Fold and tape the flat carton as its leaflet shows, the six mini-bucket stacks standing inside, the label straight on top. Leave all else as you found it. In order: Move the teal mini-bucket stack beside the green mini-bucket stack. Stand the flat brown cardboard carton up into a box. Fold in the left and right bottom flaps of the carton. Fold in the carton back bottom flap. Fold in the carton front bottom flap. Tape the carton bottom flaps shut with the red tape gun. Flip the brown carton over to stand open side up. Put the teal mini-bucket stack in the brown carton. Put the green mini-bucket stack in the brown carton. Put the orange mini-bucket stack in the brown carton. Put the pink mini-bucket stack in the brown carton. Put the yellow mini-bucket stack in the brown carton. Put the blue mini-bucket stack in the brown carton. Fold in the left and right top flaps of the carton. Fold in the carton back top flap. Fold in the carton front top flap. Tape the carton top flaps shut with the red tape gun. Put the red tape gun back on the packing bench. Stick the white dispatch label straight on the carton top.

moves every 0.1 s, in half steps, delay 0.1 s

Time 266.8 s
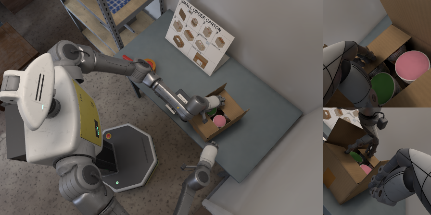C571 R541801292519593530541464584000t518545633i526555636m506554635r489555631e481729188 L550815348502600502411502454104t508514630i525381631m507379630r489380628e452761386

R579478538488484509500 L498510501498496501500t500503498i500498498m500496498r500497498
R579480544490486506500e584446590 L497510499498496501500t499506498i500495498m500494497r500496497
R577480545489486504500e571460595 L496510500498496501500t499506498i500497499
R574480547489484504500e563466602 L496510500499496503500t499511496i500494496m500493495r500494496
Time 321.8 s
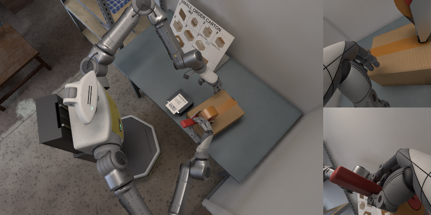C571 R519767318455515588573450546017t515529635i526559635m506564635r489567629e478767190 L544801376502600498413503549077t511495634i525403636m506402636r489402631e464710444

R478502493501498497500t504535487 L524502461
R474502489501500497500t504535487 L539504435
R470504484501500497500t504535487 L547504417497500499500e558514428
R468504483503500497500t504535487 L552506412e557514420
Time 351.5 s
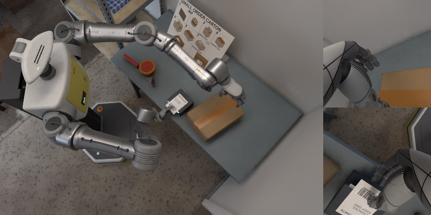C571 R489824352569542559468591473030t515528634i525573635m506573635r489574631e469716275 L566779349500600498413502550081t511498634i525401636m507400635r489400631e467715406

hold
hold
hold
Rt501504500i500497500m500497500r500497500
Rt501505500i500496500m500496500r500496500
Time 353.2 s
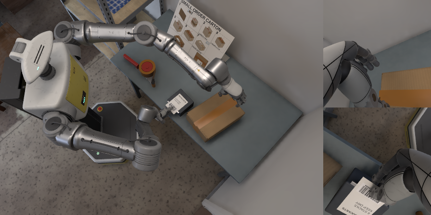C571 R490824353569542559468591473000t517542635i525558636m506559635r489559631e469717275 L566779349500600498413501550081t511498634i525401636m507400635r489400631e467715406

Rt501507497i499497498m500500499r500495500
Rt501513494i498494496m500498498
Rt502517493i498491496m500496498
Rt501515494
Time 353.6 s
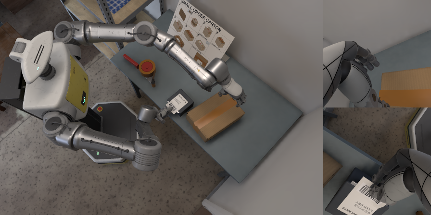C571 R490824353569542559468591473000t518544633i525557635m507558635r489553631e469717275 L566779349500600498413501550081t511498634i525401636m507400635r489400631e467715406

Rt501514495
Rt501514495
R496496500t501514495
R493490498t501514495e497502493
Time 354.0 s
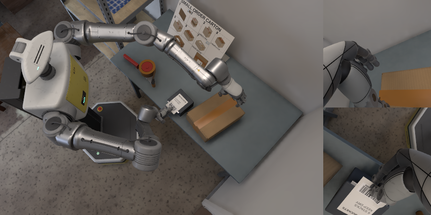C571 R490824353569542559468591473000t518545634i525557635m507558635r489553631e469717275 L566779349500600498413502550081t511498634i525401636m507400635r489400631e467715406

R490482495t501514494m499496498e494500479
R486474491t501514494i498491496e490498469
R485462489t501514495e486494465
R482450488t500514495e484476465
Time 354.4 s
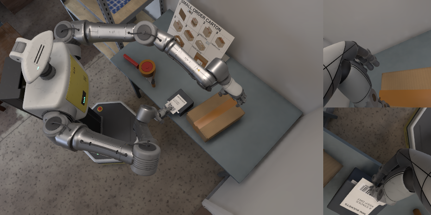C571 R488820352569542559468591473000t518545633i525557635m506558635r489553631e468716271 L566779349500600498413502550081t511498634i525401636m507400635r489400631e467715406

R480436486t500514495
R477424485t500514495
R478426487t500514495
R482440488t500513495
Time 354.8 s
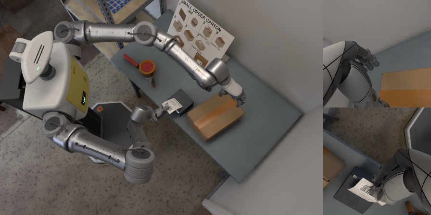C571 R484806348569542559468591473000t518545634i525557635m506558635r489553631e463707264 L566779349500600498413501550081t511498634i525401636m507400635r489400631e467715406

R488462492t500513495
R493482498t500513495
Rt500513495
Rt500513495
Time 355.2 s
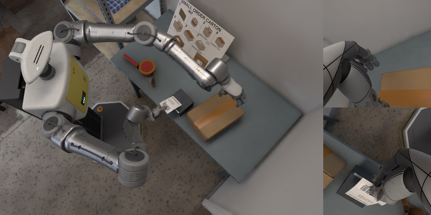C571 R482799346569542559468591473000t518545634i525557635m506558635r489553631e460699262 L566779349500600498413501550081t511498634i525401636m507400635r489400631e467715406

R499498503t500513495
Rt499513495
Rt499513495
R500498504t499513495
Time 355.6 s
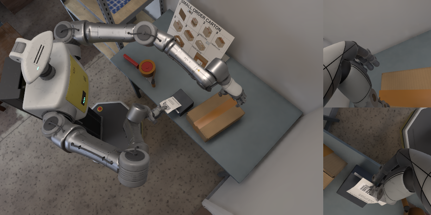C571 R482799346569542559468591473000t518545634i525557635m506558635r489553631e460699262 L566779349500600498413501550081t511498634i525401636m507400635r489400631e467715406

Rt499513495
Rt499513495
Rt499513495m500495498
Rt499513495
R501496502t499513495 L493498505t500499500i500501500m500502500r500501500
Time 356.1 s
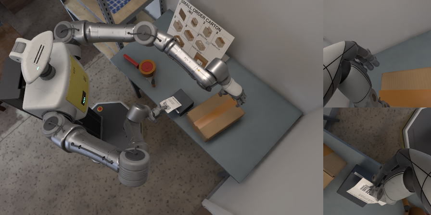C571 R483799347569542559468591473000t518545634i525557635m506558635r489553631e460699262 L566779349500600498413501550081t511498634i525401636m507400635r489400631e467715406

R517490500t499513495 L491502510499502496500t501496500i500504500m500505500r500505500
R539482496t498513495 L486508518496504495500m500505500
R564476494500502500500t498513495 L479514529495506491500t501496500i500504500m500505500r500505500
R586470495500504500500t498513495 L475520535494508490500t501496500i500504500m500505500r500505500e498482563
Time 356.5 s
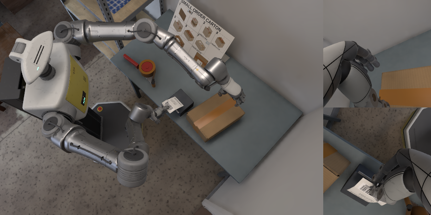C571 R487797346569542559468591473000t518545634i525557635m506558635r489553631e459696262 L565780350502600497414504551075t511495634i525404636m507404635r489404631e468713411

R598472499500504500500t498513495e498474516 L472522539491510488500t501496500i500504500m500505500r500505500e497482559
R600478502500504500500t498513495i498492497e504494516 L472522539491510488500t501496500i500504500m500505500r500505500e497488559
R600482502500504500500t498513495e512498525 L472524539492508490500t501496500i500504500m500505500r500505500e496508562
R600486502499506498500t498513495e516500535 L471526537492508490500t501495500i500504500m500505500r500505500e498532572
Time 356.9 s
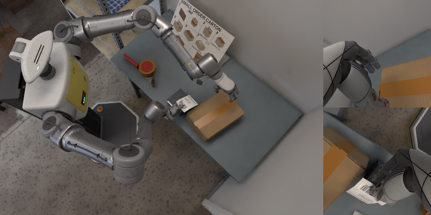C571 R508792346570542557467591474000t518545634i525557635m506558635r489553631e458690264 L561785358511599492419514556065t512490634i525408636m507410635r489410631e467707424

R598496505499506498500t498513495i499491497e522512541 L471528537490510491500t501495500i500504500m500505500r500505500e492550580
R594510505499506498500t498513495e527528541 L470528539490510491500t501496500i500505500m500505500r500505500e492560580
R586530501498506501500t498513495e530544540 L472526539492510490500t501496500i500505500m500505500r500505500
R571546501498506501500t498513495e530552540 L473526536492510490500t501496500i500505500m500505500r500505500
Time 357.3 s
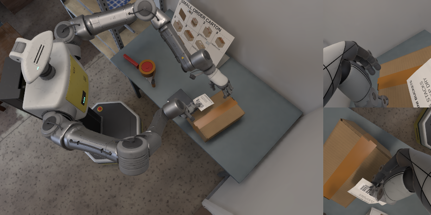C571 R530792346573542555466591475000t518545634i525557635m506558635r489553631e462692272 L556790365517597485424523561054t513485634i525413636m507416635r489416632e465716442

R538552498t497514495e525554527 L479520529493508492500t501496500i500505500m500505500r500505500
R510550498499502498500t497514495e516550509 L485514521493506494500t501496500i500505500m500505500r500505500
R497530497t497514495 L488506509t501496500i500506500m500505500r500505500
Rt497514495 Lt501496500i500506500m500505500r500505500
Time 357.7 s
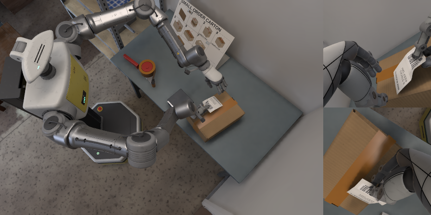C571 R540802347574543552465590476000t518545634i525556635m506558635r489553631e467702276 L552795371522595479429530564043t514480634i525420636m507422635r489422632e461727455

Rt497514495 Lt501496500i500506500m500505500r500505500
R496500500t497514495 Lt501496500i500506499m500505500r500505500
Rt497514494 Lt501496500i500506499m500505500r500506500
Rt497514494 Li500505500m500505500r500506500
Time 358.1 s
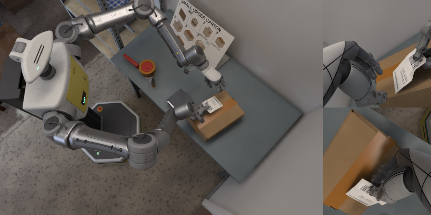C571 R540803346574542552465591476000t518545634i525557635m506558635r489553631e467703276 L552795371522595479429531564032t514476634i525427635m507428635r489428632e461728455

R496500500t497514494 L498498501t501496500m500505500r500506500
Rt497513495 L501500502i500503500m500505500r500506500
R497500499t497513495 Lt501496500i500505500m500505500r500506500
Rt497514495 L497498499t501496500i500505500m500505500r500506500
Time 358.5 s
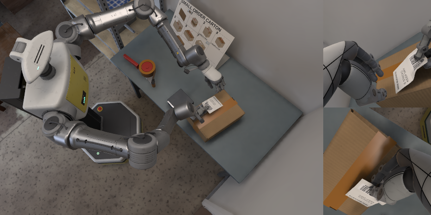C571 R540804346574542552465591476000t518545634i525556635m506558635r489553631e467703276 L552795372522595479429531564022t515472634i525432635m507434635r489435632e461728455

R497498499t497514495 Lt501496500i500504500m500505500r500506500
Rt497514495 Lt501496500i500505500m500505500r500506500
Rt497514495 Lt501496500i500505500m500505500
Rt496514495 Lt501496500i500505500m500505500
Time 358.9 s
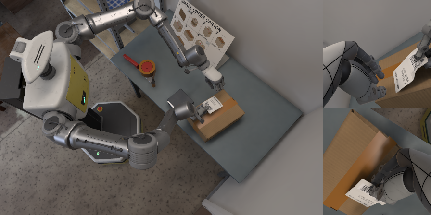C571 R540804346574542552465591476000t518545634i525556635m506558635r489553631e467703276 L553795371522595479429531564012t516467634i525438635m507441635r489443632e461728455

Rt496514495 Lt501496501i500505500
Rt496514494 Lt501496501i500504500
Rt496514494 Lt501496501i500503500
R496500501500502500500t496513494 L498504488t501494500
